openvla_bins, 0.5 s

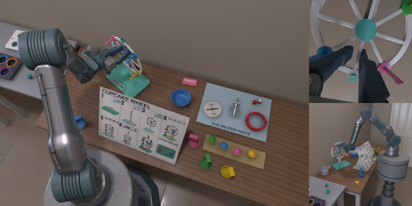R -144 -272 1133, 69 -56 46, -72 -62 32, 21. Base. Camera 1161, -3 -43 -90

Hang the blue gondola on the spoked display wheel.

119 133 123 128 128 128 59 128 128 128
